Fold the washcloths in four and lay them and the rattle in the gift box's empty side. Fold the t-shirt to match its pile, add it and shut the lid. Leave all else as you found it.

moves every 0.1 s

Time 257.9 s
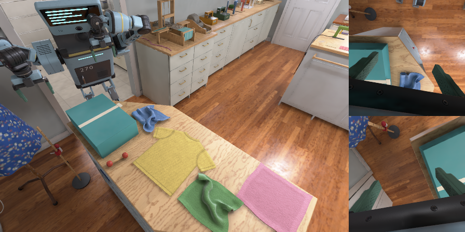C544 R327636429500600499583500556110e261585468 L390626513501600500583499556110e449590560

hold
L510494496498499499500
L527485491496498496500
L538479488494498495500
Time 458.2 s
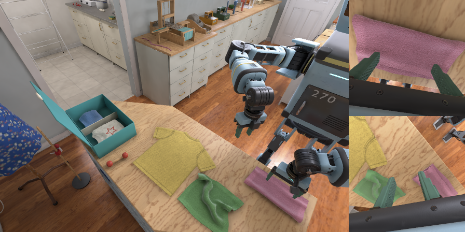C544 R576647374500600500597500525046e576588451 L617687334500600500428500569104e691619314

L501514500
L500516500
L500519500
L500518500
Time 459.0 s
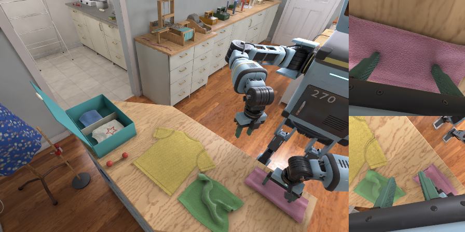C544 R576647374500600500597500524046e576588451 L617699334500600500428500569104e691625317

hold
hold
L501502499500498500500
L501502499500494500500
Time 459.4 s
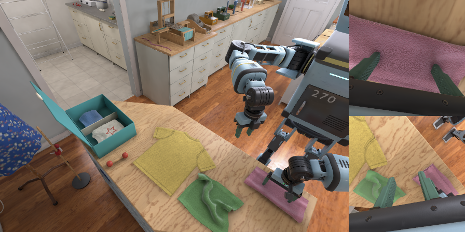C544 R576647374500600500597500524046e576588451 L617699334500600500426499567104e691625317

L502502499500490500500
L503502499500487499500
L503502498500486499500
L503502498499486500500
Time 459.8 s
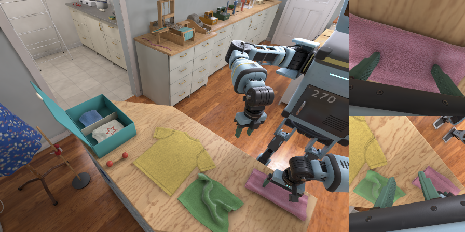C544 R576647374500600500597500524046e576588451 L618699333500600500415500552104e692626316

L504502499499486500500
L504502499500486499500
L503502498500486499500e501498499
L503502498500485500500
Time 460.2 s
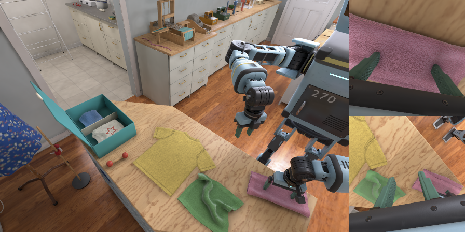C544 R576647374500600500597500524046e576588451 L619699333500600500406500534104e692625316

L503502498500485500500
L504502498500486499500
L504502498500486499500
L503502498500485500500
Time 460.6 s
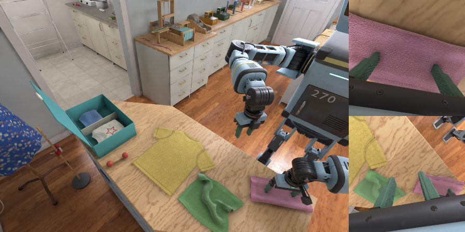C544 R576647374500600500597500524046e576588451 L620699333500600501401500513104e694626315

L503502498499486500500
L504502498499486499500
L505502498500486499500
L505502497500486500500
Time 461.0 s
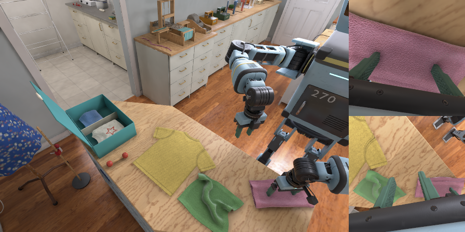C544 R576647374500600500597500524046e576588451 L621699332500600500400500493104e695627314

L506502497500485500500
L507502497500485499500
L507502497500486499500
L507502497500486500500e505499496
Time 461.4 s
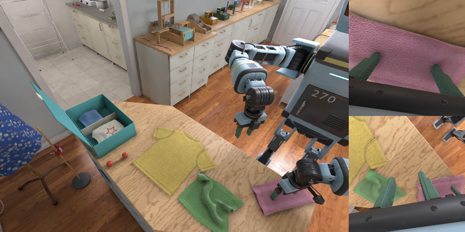C544 R576647374500600500597500524046e576588451 L624699330500600500404500472104e697627312

L507502497500485500500
L507502497500485499500
R500501500 L506502497500486499500
L506502497500486500500
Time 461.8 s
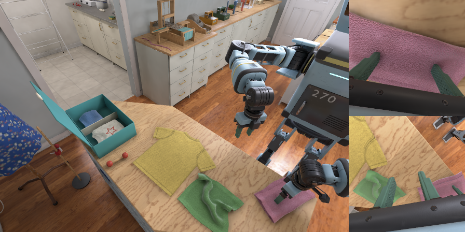C544 R576647374500600500597500524046e576588451 L626699329500600500412500452104e699627311

L507502497500486500500
L507502497500486499500
L507502497500486499500
L506502497500486500500
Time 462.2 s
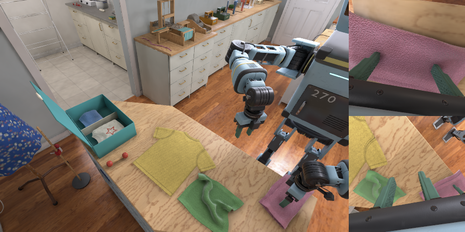C544 R576647374500600500597500524046e576588451 L628699328500600500424500435104e702628309

L505502497500489500500
L504502498500492499500
L503502499500495499500
hold
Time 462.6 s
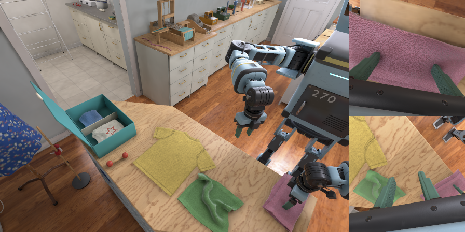C544 R576647374500600500597500524046e576588451 L629699327500600500431500428104e703629309

hold
L501493501
L502485501
L501480501
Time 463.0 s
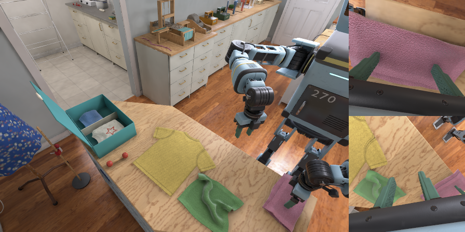C544 R576647374500600500597500524046e576588451 L630695327500600500431500428104e704627308

L500481501e501488495
L500488500
hold
hold
hold
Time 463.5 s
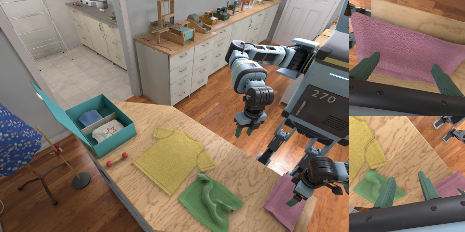C544 R576647374500600500597500524046e576588451 L630691327500600500431500428104e704624306

L504497505498500503493
L508494510494500506500
L513490514490500509500
L516488517488500511493
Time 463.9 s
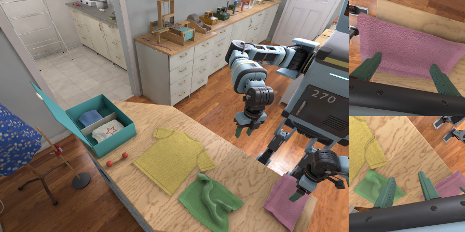C544 R576647374500600500597500524046e576588451 L633688331492599491431488428097e708623304

L518487519487500512500
L517488520487500512493
L517493519487500511500
L517499519486500511493
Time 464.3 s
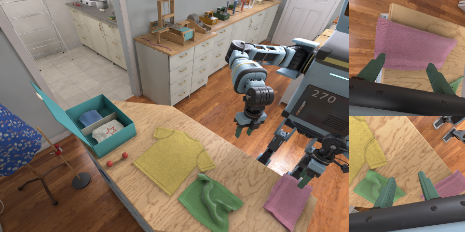C544 R576647374500600500597500524046e576588451 L641683339473592472436461433083e712623302

L517503519487500512500
L517506519487500512493e493513508
L517508519486500512500
L516509519486501511493
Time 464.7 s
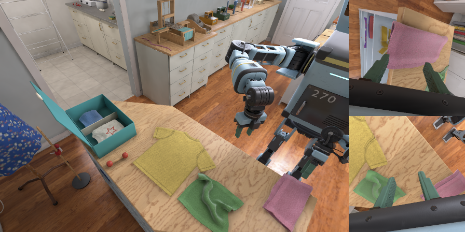C544 R576647374500600500597500524046e576588451 L649685348457578455446437444069e710629305

L514512516488500510500
L511515512490500509497
L507517508493500507500
L503515503496500504500
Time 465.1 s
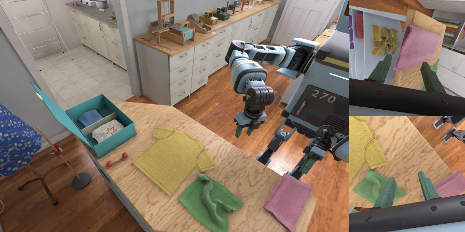C544 R576647374500600500597500524046e576588451 L654692353447563444456423454059e706638312

L500509501
L500503500
L500500500500500500500
hold
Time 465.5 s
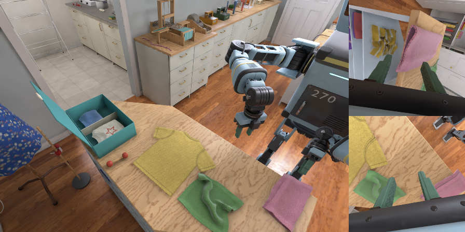C544 R576647374500600500597500524046e576588451 L654694353446562443458421455059e706640313

L500501499500500500504
L499504497
L498507494
L495509491
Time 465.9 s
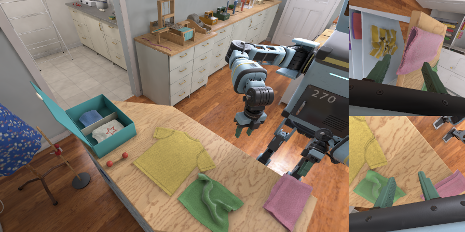C544 R576647374500600500597500524046e576588451 L654696351446562443458421455063e707640312

L491510488e501495497
L488507486e500493496
L487504486e501493495
L489502488
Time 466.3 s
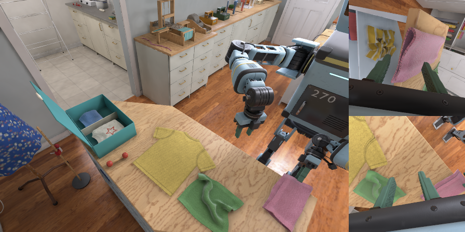C544 R576647374500600500597500524046e576588451 L648699346446562443457421455063e707638311

L492500491
L496500496
hold
hold
L501500500500500500494
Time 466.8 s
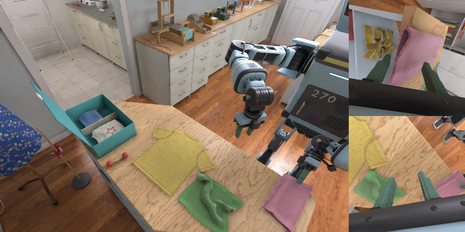C544 R576647374500600500597500524046e576588451 L647699344446562443458421455063e708637310

hold
hold
L500500500500500500494
hold
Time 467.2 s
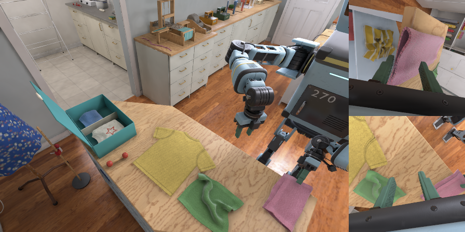C544 R576647374500600500597500524046e576588451 L647699344446562443458421455051e708637310

L500500500500500500494
hold
L500500500500500500494
hold
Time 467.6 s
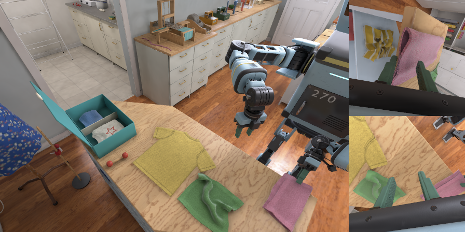C544 R576647374500600500597500524046e576588451 L647699344446562443458421455040e708637310

L500500500500500500494
hold
L500500500500500500494
hold
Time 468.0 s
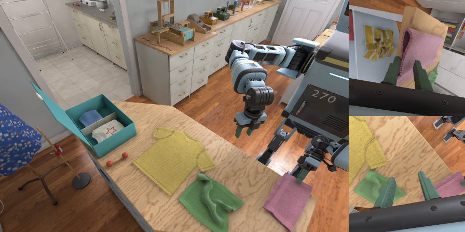C544 R576647374500600500597500524046e576588451 L647699344446562443458421455028e708637310

L500500500500500500494
hold
L500500500500500500494
hold
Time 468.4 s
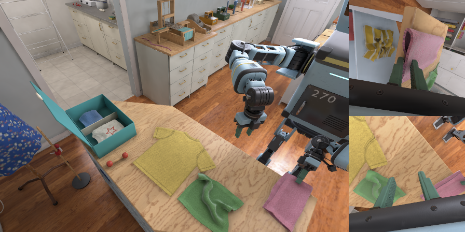C544 R576647374500600500597500524046e576588451 L647699344446562443458421455016e708637310

L500500500500500500495
hold
L500500500500500500497
hold
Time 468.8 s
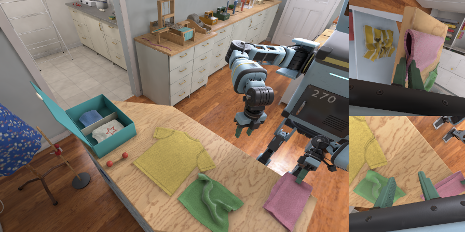C544 R576647374500600500597500524046e576588451 L647699344446562443458421455007e708637310

L500500500500500500497
hold
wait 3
L500501500500500500504
hold
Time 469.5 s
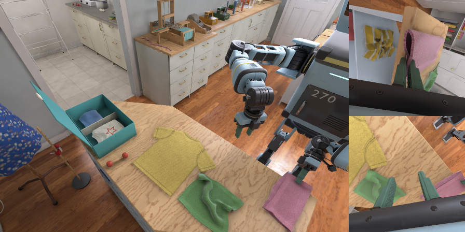C544 R576647374500600500597500524046e576588451 L647699344446562443458421455005e708637310

hold
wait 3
L500497501501500499500
L501493502503500497500
L502489502505500495500
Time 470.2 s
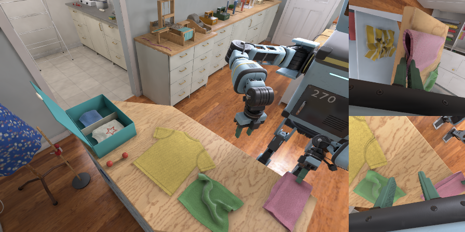C544 R576647374500600500597500524046e576588451 L647698344447563444457423454005e708636309

L503487503506500494500
L503486504507500494500
L503486504507500494500
L503486504508500493500e502486493
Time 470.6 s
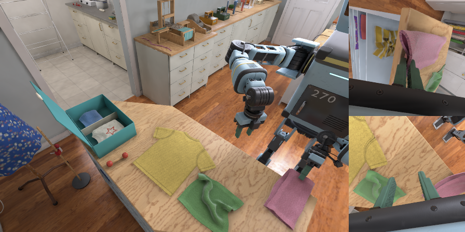C544 R576647374500600500597500524046e576588451 L649691346453574451449433446005e709631306

L503487503509500492500e502485493
L503487503509500492500
L503487504508500492500
L503487504508500492500
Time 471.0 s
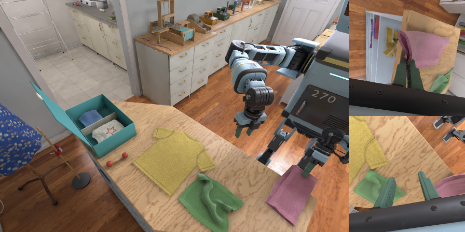C544 R576647374500600500597500524046e576588451 L650685348463584461441446439005e710625303

L503487503509500493500
L503488503509500493500
L502488502508500492500
L501488502508500492500
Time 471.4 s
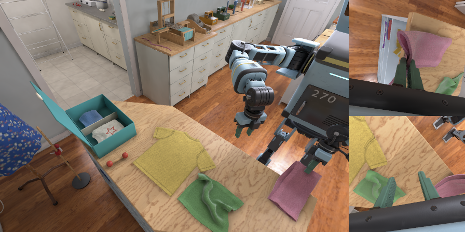C544 R576647374500600500597500524046e576588451 L651680349472592471437460434005e712621301

L501488502509500492500
L501488501509499492500
L501489501508500493500
L500492500508500493500
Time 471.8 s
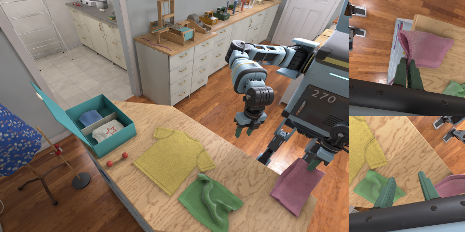C544 R576647374500600500597500524046e576588451 L652675349485598484432478430005e713618300

L498496498509500492500
L496499495509500492500
L495501494508500492500
L495502494508500492500
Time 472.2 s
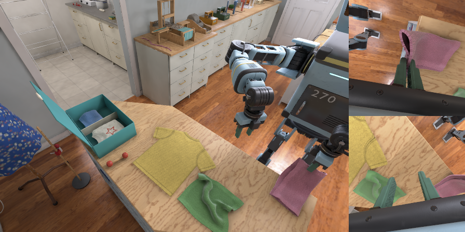C544 R576647374500600500597500524046e576588451 L651673348495600495431494428005e712618300

L495502494508500493500
L493502493508500493500
L492503492508500493500
L492503491507500494500
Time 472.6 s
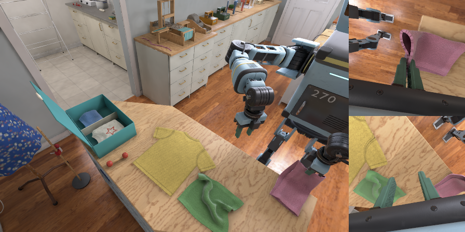C544 R576647374500600500597500524046e576588451 L648674345507599507431510428005e711619301

L491503490507500494500
L491502490507500494500
L491503489506500494500
L491503489505500495500
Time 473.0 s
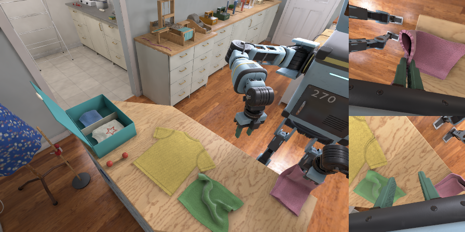C544 R576647374500600500597500524046e576588451 L644675341517597518433524430005e707620304

L490503490505500496500
L490504489503500497500e489498506
L490505488501500498500e490497505
L490504488501500499500
